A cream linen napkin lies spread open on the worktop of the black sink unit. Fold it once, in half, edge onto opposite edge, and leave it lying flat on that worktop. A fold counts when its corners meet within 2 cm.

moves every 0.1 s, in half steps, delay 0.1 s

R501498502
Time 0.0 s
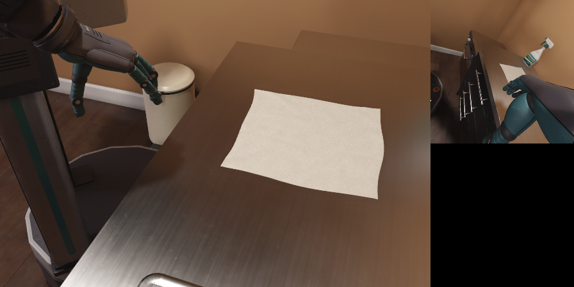C540 R461592390500600500590500543093t515490622i521603619m504605623r487605619l472601598e434543400

R518498504496506501500
R542498507489514498500
R560494508487522499500
R566490509492528499500
R563488509495532496500
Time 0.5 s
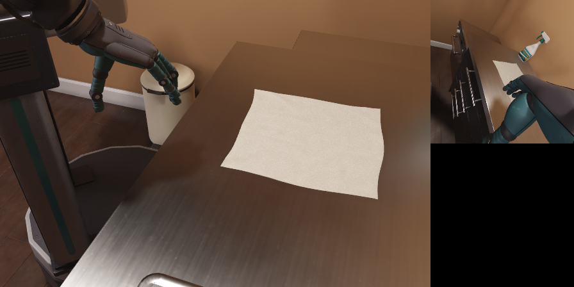C540 R472591391500600494596502528093t515490622i521603619m504605623r487605619l472601598e441542407

R556486506496532498500
R553484506499532498500
R553484506499532498500
R556484506502532499500
R555482505504532499500
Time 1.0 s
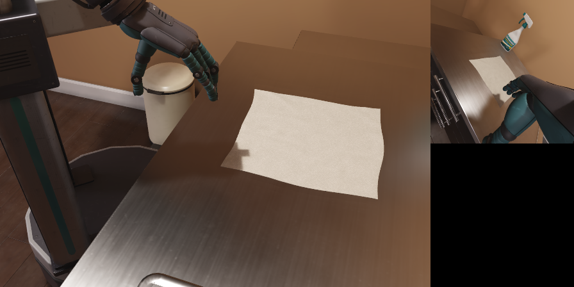C540 R487587392498600493600502497093t515490622i521603619m504605623r487605619l472601598e452539416

R555482505506532501500
R558484505506532501500
R559486507506530501500
R559490507506526501500
R543494506504518499500
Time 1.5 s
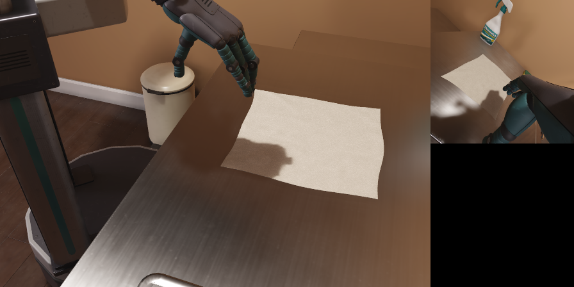C540 R503584394495600501595505469093t515490622i521603619m504605623r487605619l472601598e466535421

R520496503502508499500
R504498502
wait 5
R502498503
hold
hold
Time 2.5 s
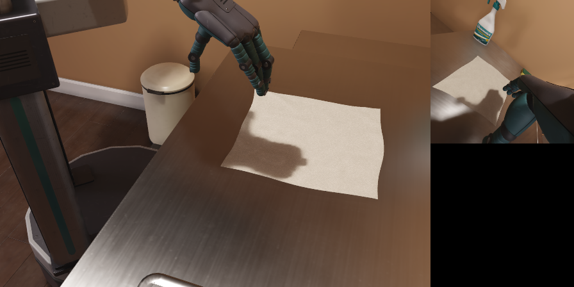C540 R505583394496600502594504465093t515490622i521603619m504605623r487605619l472602598e468535421

hold
R501504502
R501516502e498518501
R501532502e498534501
R501544502e498544501
R501552502e498552501
